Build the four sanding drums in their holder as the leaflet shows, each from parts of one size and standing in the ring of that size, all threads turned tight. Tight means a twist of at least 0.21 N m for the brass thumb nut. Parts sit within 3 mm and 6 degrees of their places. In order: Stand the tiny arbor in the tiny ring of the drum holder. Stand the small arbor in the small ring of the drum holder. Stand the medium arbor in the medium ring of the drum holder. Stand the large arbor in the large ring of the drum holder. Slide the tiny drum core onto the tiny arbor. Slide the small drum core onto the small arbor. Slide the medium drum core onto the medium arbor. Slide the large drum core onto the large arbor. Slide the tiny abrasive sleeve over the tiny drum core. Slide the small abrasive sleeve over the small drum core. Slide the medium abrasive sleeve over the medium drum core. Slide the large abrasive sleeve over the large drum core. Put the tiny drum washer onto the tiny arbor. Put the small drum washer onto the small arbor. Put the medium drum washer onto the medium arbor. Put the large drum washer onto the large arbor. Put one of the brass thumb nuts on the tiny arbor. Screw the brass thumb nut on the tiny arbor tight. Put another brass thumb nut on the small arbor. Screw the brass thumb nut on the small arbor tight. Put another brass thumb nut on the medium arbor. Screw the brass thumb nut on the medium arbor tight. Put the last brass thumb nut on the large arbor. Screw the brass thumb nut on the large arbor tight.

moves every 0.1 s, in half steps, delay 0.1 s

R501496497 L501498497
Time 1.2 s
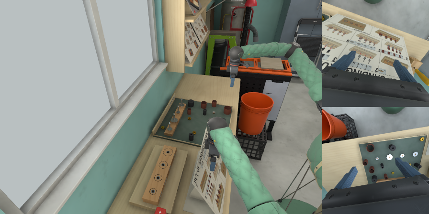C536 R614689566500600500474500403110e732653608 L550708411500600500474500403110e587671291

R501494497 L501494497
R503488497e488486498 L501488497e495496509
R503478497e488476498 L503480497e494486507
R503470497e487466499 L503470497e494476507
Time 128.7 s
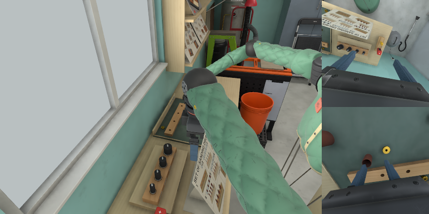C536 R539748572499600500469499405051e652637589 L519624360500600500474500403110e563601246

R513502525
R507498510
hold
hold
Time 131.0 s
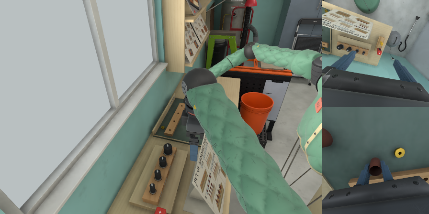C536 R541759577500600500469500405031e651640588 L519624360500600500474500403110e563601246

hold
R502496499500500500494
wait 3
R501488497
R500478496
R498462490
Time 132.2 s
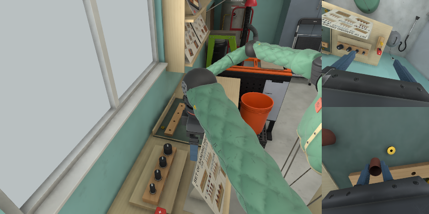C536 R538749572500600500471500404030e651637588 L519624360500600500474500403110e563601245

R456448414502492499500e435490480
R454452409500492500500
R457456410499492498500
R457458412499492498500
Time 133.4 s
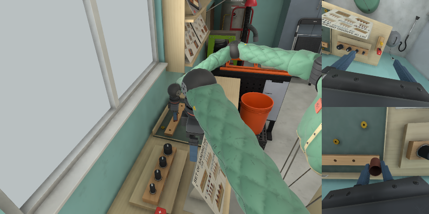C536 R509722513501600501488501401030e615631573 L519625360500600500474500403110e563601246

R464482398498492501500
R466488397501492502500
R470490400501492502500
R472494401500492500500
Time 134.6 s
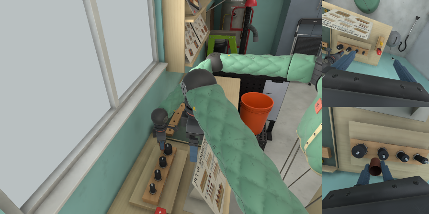C536 R486719445500600500506500400030e575633532 L519625360500600500474500403110e563600246

R473496398501492502500
R474498400499492503500
R473498398498492501500
R475502406500494500500
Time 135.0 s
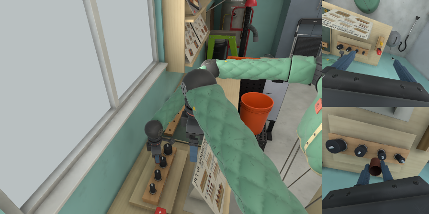C536 R480719422500600500512500401030e565634513 L519625360500600500474500403110e563600246

R475506413501492502500
R482512427499492503500
R488514446498494501500
R493516468498496501500
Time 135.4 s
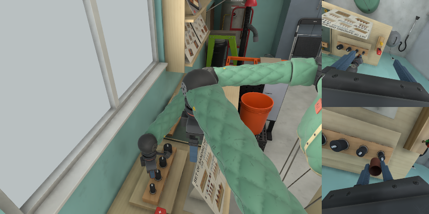C536 R474721403500600501518501402030e558637494 L519625359500600500474500403110e563600246

R497516484501496502500
R500510496
hold
hold
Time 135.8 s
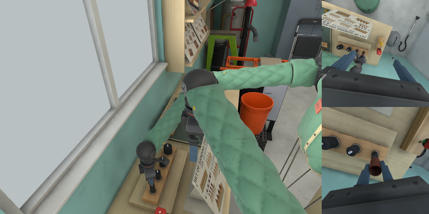C536 R472725397500600501520501402030e557640488 L519625360500600500474500403110e563600246

hold
hold
hold
R504496505
R505496507
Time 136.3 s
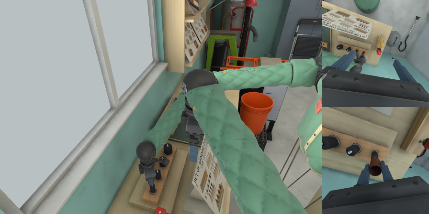C536 R472725397500600501520501402030e557640488 L519625360500600500474500403110e563600246

hold
hold
hold
hold
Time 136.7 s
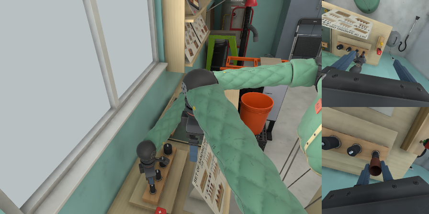C536 R472725398500600501520501402030e557640489 L519625360500600500474500403110e563600246

R504500500
R504504500497500499500
R504506500
R503506503
R503508503
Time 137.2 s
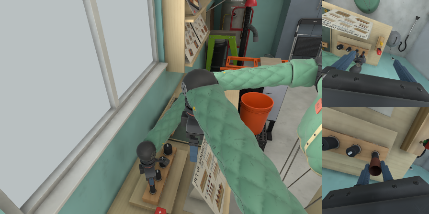C536 R473726398500600500520500402030e558641489 L519625360500600500474500403110e563600246

R503508501
R504508500
R504508500
R503508501500512500500
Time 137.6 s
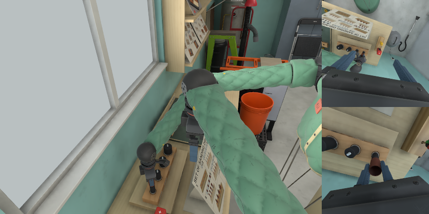C536 R473729398500600500520500402030e558642488 L519625360500600500474500403110e563600246

R503506501500528500500
R503504501501536502500
R503502503501538502500
R503502503500536500500
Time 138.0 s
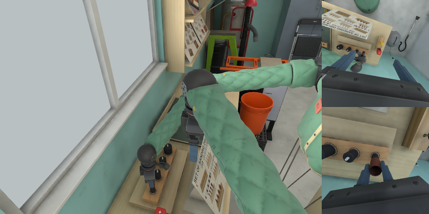C536 R473731398500600500503500400030e558643488 L519625360500600500474500403110e563600246

R503502501500536500500
R503502501500536500500
R503502501498536501500
R503504501498532501500
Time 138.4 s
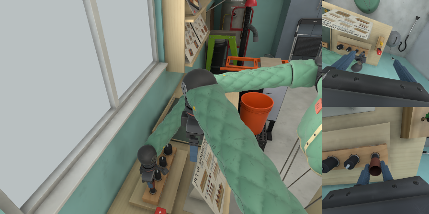C536 R473732398500600500476500403030e558644488 L519624360500600500474500403110e563600246

R503506503500526500500
R503506503500522500500
R503508501500522500500
R503508501500522500500
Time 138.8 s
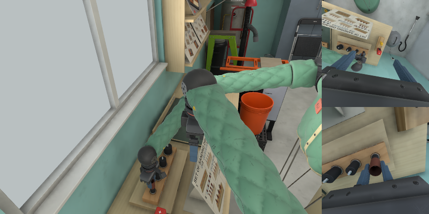C536 R473734398500600500455500410030e558646488 L519625360500600500474500403110e563600246

R503508501500522500500
R503508503501524502500
R503508503501524502500
R503506501500522500500
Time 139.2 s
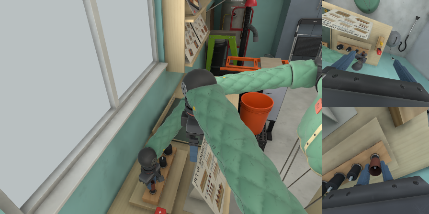C536 R473737398500600500440500420030e559648487 L519625360500600500474500403110e563600246

R503506501500522500500
R504508500500522500500
R504508500498522501500
R503508501498522501500
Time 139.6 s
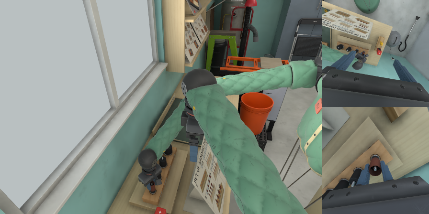C536 R473739398500600500427500431030e559649486 L519625360500600500474500403110e563600246

R503508503500524500500
R503508501500524500500
R503508501500522500500
R503508501500520500500
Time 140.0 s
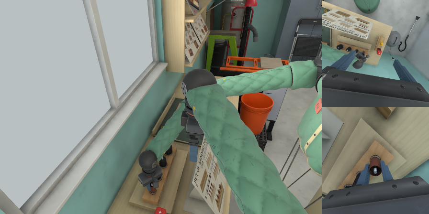C536 R473742398500600500416500445030e559651486 L519624360500600500474500403110e563600246

R503506501501520502500
R503504501501516502500
hold
hold
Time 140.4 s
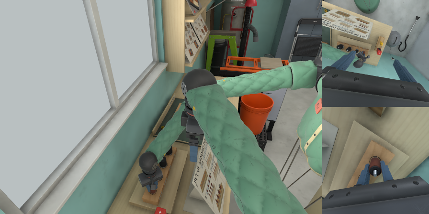C536 R473744398500600500409500458030e559652485 L519624360500600500474500403110e563600246

hold
R503500501500500500514
hold
hold
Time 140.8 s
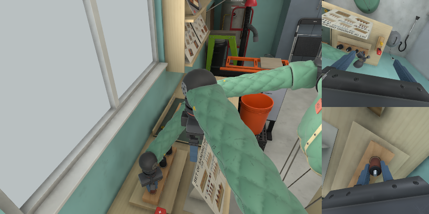C536 R473744398500600500409500459033e559652485 L519624360500600500474500403110e563600246

hold
hold
hold
hold
R503478503
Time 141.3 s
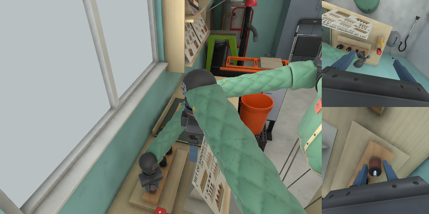C536 R473744398500600500409500459044e559653485 L519625360500600500474500403110e563600246

R503460503
R503438501
R504428505
R517438525500498500500
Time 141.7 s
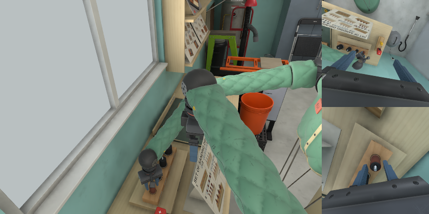C536 R473737398500600500409500459044e559648487 L519625360500600500474500403110e563600246

R531460547500498500514
R544476570499496498500
R550484585499496498500
R556492593500496500500
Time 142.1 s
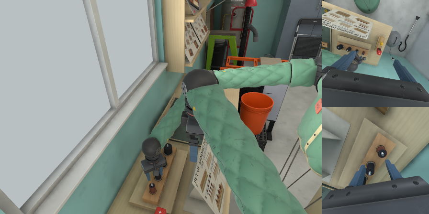C536 R478727407500600500410500457058e561643501 L519625360500600500474500403110e563600246

R558496593500494500500
R558496593499494498500
R557498591499494498500
R558498595500494500500
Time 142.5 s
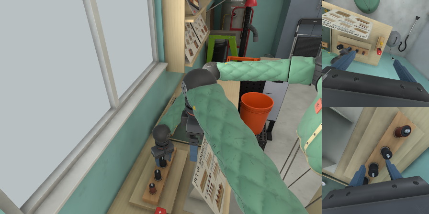C536 R490726427499600500412499453058e570640522 L519624360500600500474500403110e563600246

R558498593500494500500
R556498593500494500500
R555498592501494497500e551492567
R556496593501494497500e551490563
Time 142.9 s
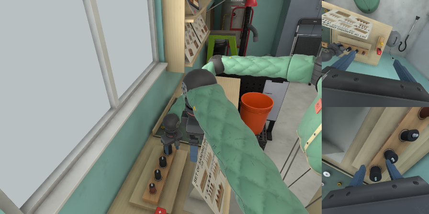C536 R502726447499600500414499449058e583639542 L519624360500600500474500403110e563600246

R558498593500494500500e559492566
R558500593500494500500
R557500591500494500500
R557502591500494500500
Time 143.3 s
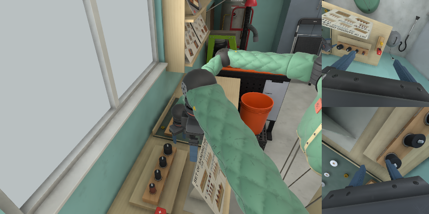C536 R514727468499600500416499445058e597636558 L519625360500600500474500403110e563600246

R557504591501494497500
R558506593501494497500
R558508593500494500500e567494545
R556510589500494500500
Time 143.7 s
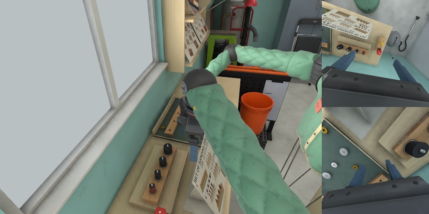C536 R526728488500600500419500441058e615635572 L519624360500600500474500403110e563601246

R557510591500494500500
R560514592500494500500
R558514588500494500500
R557514586500494500500e569494529
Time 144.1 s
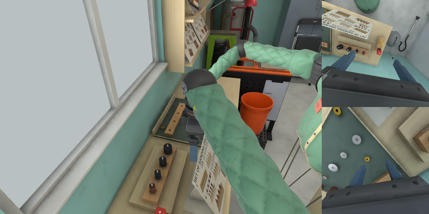C536 R539731508499600500422499437058e633633582 L519624360500600500474500403110e563601245

R556516589500494500500
R557514591500494500500
R559516590502494499500
R558514588502496499500
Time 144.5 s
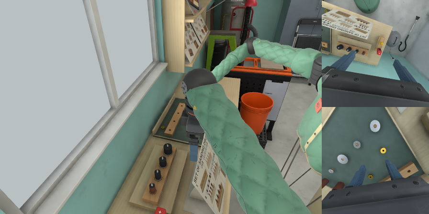C536 R551735528499600499425499434058e652632589 L519624360500600500474500403110e563601246

R557516586500494500500e563492514
R557516586500494500500
R557514586500494500500
R558514588500494500500
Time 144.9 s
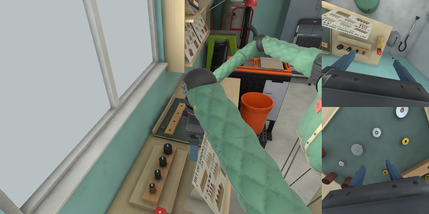C536 R563739547499600500428499431058e670630593 L519624360500600500474500403110e563601246

R556514585502494499500
R556514585502494499500
R555512587500496500500
R557514586500494500500e544490501
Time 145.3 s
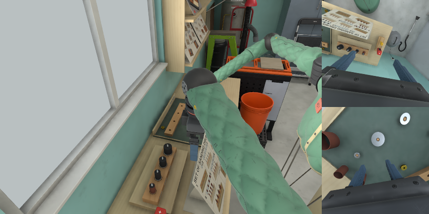C536 R576742567500600500431500427058e686629594 L519624360500600500474500403110e563601246

R556514585502494499500
R553512582500494500500
R549512573500494500500
R542508560
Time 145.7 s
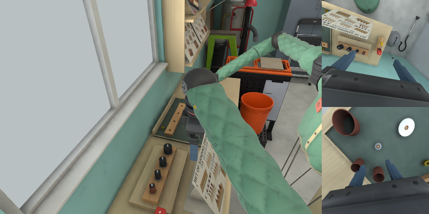C536 R586746584500600499434499425058e698627594 L519624360500600500474500403110e563601246

R532506549502496499500
R525504537502496499500
R516500521500496500500
R508498509
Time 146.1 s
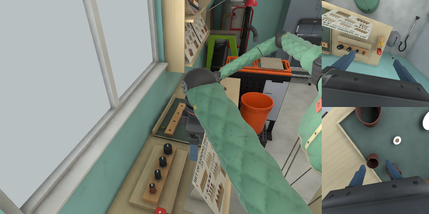C536 R595749598500600500437500422058e703627594 L519624360500600500474500403110e563601246

hold
hold
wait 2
R500494496
R499494494
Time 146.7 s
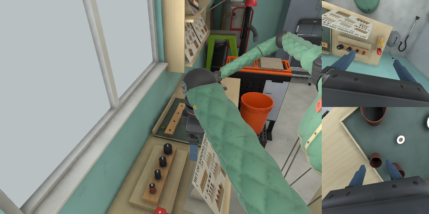C536 R596749599500600499438499422058e704627593 L519624360500600500474500403110e563601246

hold
hold
R503510497
R503526497
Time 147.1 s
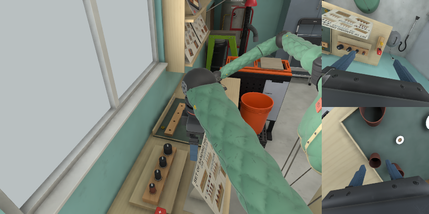C536 R596749599500600499438499422058e704627593 L519624360500600500474500403110e563601246

R501536497
R501536497503500501500
R502530499
R504518498
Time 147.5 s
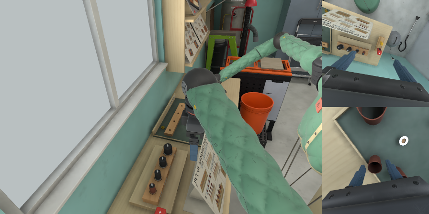C536 R596756599500600500438500422058e701629594 L519624360500600500474500403110e563601246

R503508497
hold
hold
R501496497500500500475
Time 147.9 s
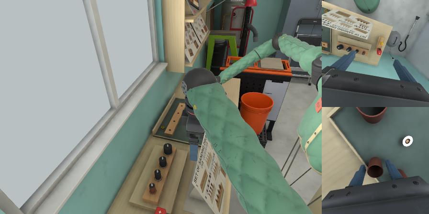C536 R596760599500600500438500422058e699630594 L519624360500600500474500403110e563601246

hold
hold
hold
hold
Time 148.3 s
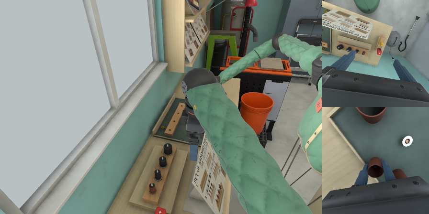C536 R596760599500600500438500422037e699630594 L519624360500600500474500403110e563601246

hold
R502496499500500500494
hold
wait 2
R501488497
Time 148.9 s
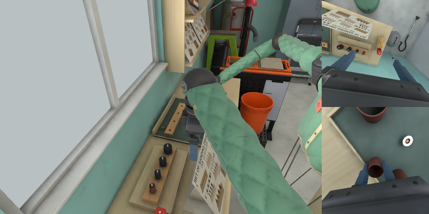C536 R596760599500600500438500422037e699630594 L519624360500600500474500403110e563601246

R499478494
R495468483500498500500
R485462465500496500500
R475458441500494500500e479494502
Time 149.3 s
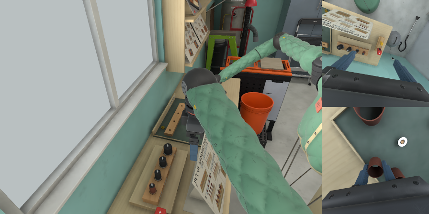C536 R595755597500600500439500421037e701629594 L519624360500600500474500403110e563601246

R466458421500492500500e468496503
R457458410500488500500e458500503
R458464407500488500500e449504503
R457462405500488500500
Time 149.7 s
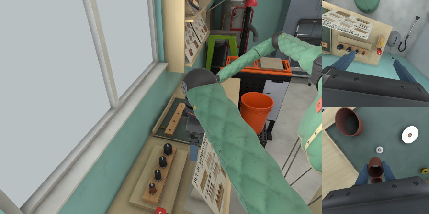C536 R587747579500600500445500417037e697628594 L519624360500600500474500403110e563601246

R458464407500488500500
R458466407500488500500
R459466406500488500500
R458466407500490500500
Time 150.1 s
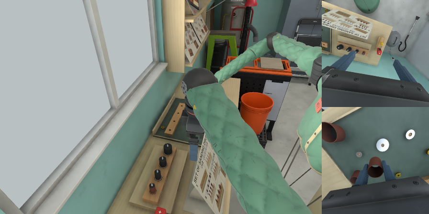C536 R577740559500600501452500412037e687628594 L519624360500600500474500403110e563601246

R457466405500490500500e419504494
R457466405500488500500e414498492
R457466405498488501500
R459466406498488501500
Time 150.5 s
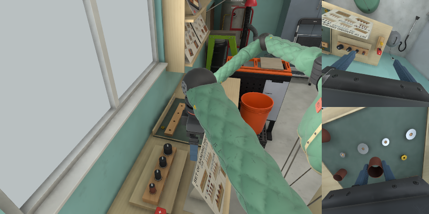C536 R567733539500600501460501408037e673629593 L519624360500600500474500403110e563601246

R459466405500488500500
R458468407500488500500
R453468407500488500500e397498473
R451472408500488500500
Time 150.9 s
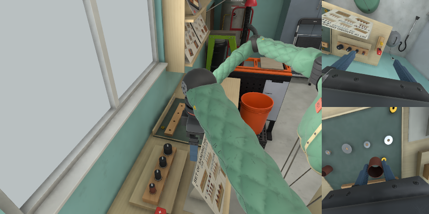C536 R557726519500600500469500405037e656629590 L519624360500600500474500403110e563601246

R450474410500488500500
R448478411498488501500
R447480412498490501500e398500455
R444484411500488500500
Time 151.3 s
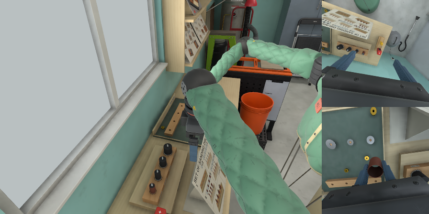C536 R545721499500600500477500403037e636629584 L519625360500600500474500403110e563601246

R442486416500488500500
R439490415498488501500
R436494419501488502500
R437496420501488502500
